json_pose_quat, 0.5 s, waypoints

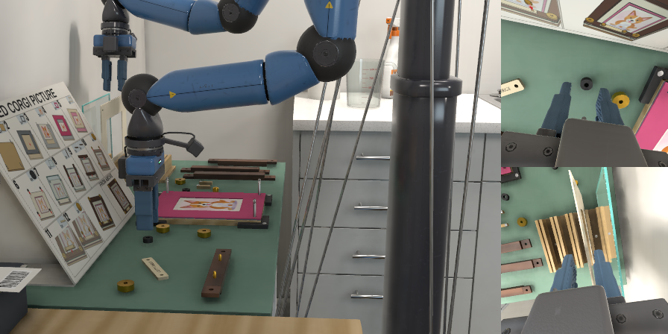R 578 -292 224, 0 23 -97, 100 -2 -1, 25. L 391 200 43, 0 0 -100, 0 -100 0, 34. Base. Camera 123 1350 418, 7 -97 -23, -100 -7 0
{"right": {"position": [0.578, -0.292, 0.224], "rotation": [0.084, -0.709, -0.696, -0.081], "gripper": 0.025}, "left": {"position": [0.391, 0.200, 0.043], "rotation": [0.001, 1.000, 0.000, 0.001], "gripper": 0.034}, "base": [0.000, 0.000, 0.000]}

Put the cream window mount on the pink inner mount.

{"right": {"position": [0.582, -0.295, 0.224], "rotation": [0.069, -0.701, -0.706, -0.079]}, "left": {"rotation": [0.000, 1.000, 0.000, 0.000]}, "base": [0.000, 0.000, 0.001]}
